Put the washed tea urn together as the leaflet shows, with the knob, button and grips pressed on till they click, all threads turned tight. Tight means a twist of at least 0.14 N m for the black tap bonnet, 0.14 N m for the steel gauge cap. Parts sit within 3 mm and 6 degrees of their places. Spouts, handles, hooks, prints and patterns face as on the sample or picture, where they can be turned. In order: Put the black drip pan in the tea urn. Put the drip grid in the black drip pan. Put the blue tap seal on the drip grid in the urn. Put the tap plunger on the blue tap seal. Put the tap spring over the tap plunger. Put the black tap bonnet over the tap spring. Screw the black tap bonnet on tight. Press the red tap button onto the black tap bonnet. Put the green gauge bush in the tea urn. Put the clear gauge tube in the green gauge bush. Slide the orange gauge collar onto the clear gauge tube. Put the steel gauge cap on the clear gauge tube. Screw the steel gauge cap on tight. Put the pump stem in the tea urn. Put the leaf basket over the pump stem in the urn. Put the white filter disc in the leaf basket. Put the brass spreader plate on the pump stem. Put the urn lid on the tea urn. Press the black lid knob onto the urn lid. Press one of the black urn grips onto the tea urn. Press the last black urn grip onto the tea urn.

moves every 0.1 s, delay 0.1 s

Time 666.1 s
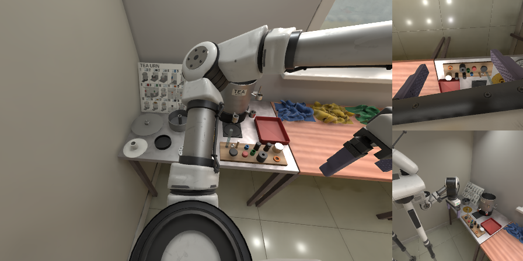C548 R580567282501600500400501491110e508539327

hold
R500498500
R500492500e500492500
R500484500e500484500
R500477500e500477500
R500472500e500475499
R500472500e501475499
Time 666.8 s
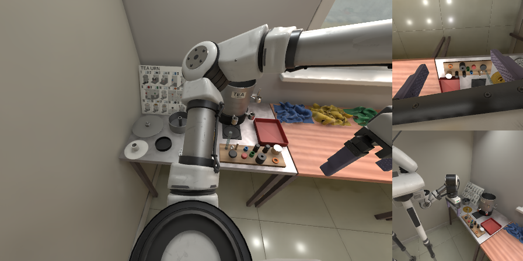C548 R580567282500600500400501491110e508539327

R500475499e501476499
R500479499e500478500
R500480500e500478500
R500479501e500478500
R500478500e500478500
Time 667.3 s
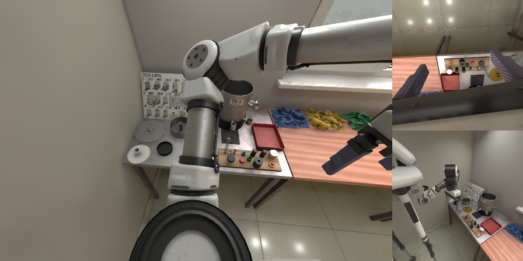C548 R580565282500600500400500491110e508538326

R500478500e500479500
R500479500e500479500
R500483500e500481501
R500491500e499486502
R500497500
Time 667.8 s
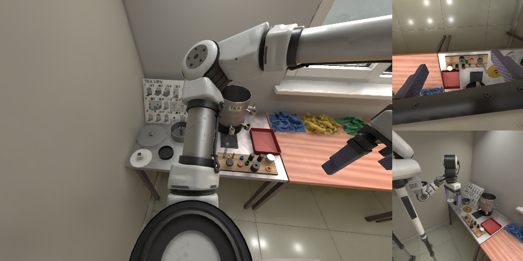C548 R580566282501600500400501491110e508538326

hold
hold
hold
hold
hold
B501495500
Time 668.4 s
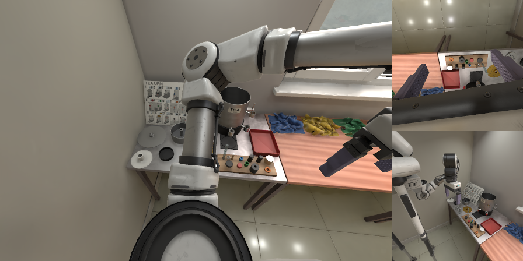C548 R580567282500600500400501491110e508539327

B503488500
B506478500
B508471500
B509465499
B510461499
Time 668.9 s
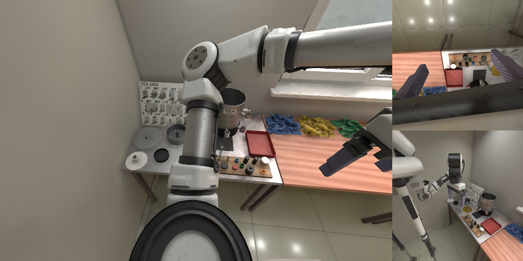C548 R580567282501600500400501491110e506539326

B511458499
B511458500
B511461500
B509465500
B508470500
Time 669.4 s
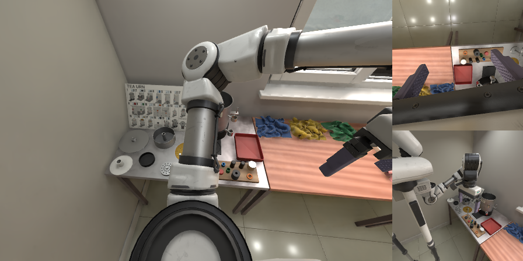C548 R580567282500600500400500491110e506539326

B506477500
B504486500
hold
hold
hold
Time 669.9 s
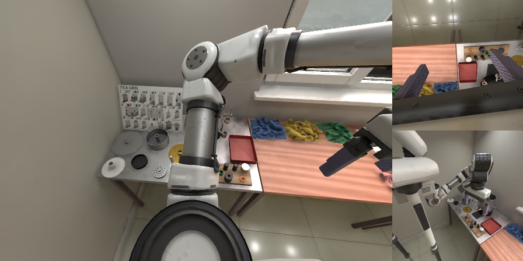C548 R580567282500600500400500491110e507539327

hold
hold
hold
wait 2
R500501502500499500500
R499502504500498500500
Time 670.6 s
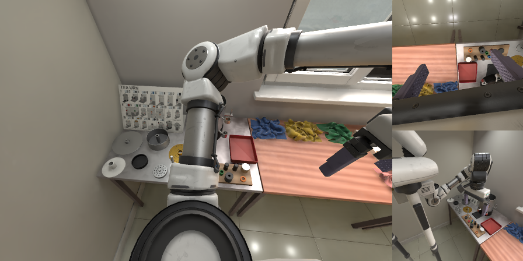C548 R580567282501600500400501491110e507539327

R498503509499496499500
R496505514499493499500
R495506519498491498500
R493508523498489498500
R491510527498487497500
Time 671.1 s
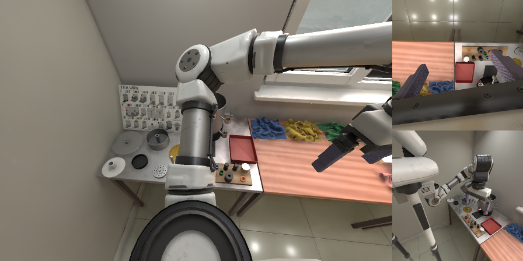C548 R578569287502600499402502482110e503541328

R488512530498484497500e466510503
R485512534497482496500e461511501
R482513537497481496500
R478515540497479495500
R475516541497478495500
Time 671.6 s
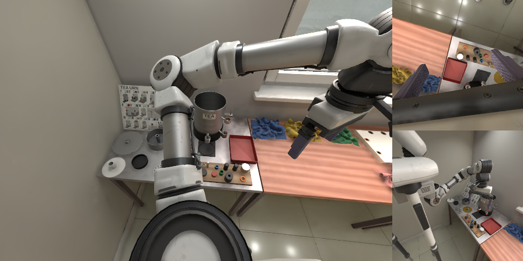C548 R572575303509600496410506456110e486547330

R470516542497476494500e448519490
R466517542497475494500e445519485
R461518541497473494500e442521480
R458518540497473493500e444523476
R454518539497472492500e444524470
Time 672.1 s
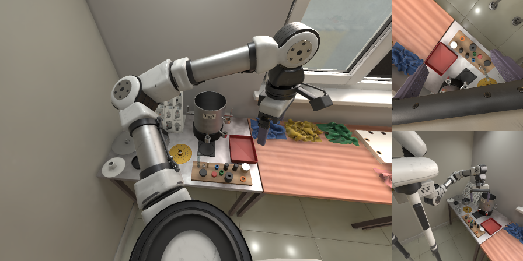C548 R556583323521598496437510423110e460558324

R450518536497471492500
R447517533498471492500
R445516529499471491500
R443516525499471491500e454526450
R441515521499471491500e459523446
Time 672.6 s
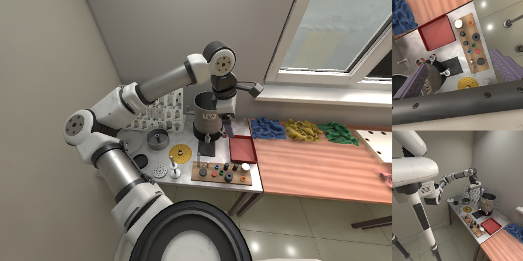C548 R531592341535594506483513402110e433571306

R441514517499472491500e463523443
R441513513500472491500e469524441
R442512509501472491500e475525441
R443511505501473491500e480524440
R445509502502475491500e485522440
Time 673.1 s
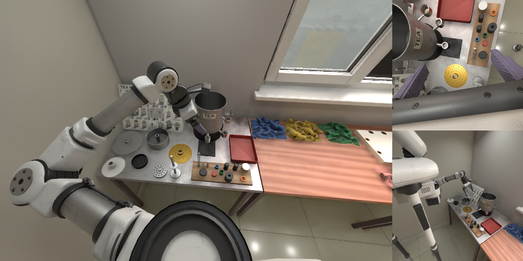C548 R501599348542587525534511407110e416583277

R448509499502476492500
R451508496502478492500
R454506494502479493500
R457505493503480493500
R461504492503482494500e504514457
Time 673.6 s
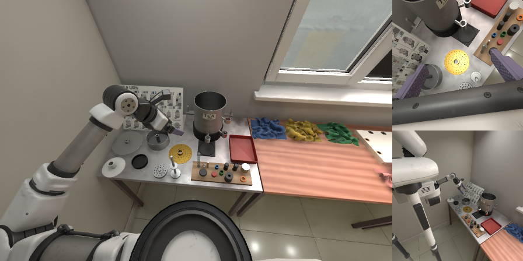C548 R475603347540580545569506428110e411595249

R466504491503484494500e506513462
R470503491503486495500e507511467
R474502492502488495500e506511470
R478501493502490496500e506507476
R482501494502491497500e506507481
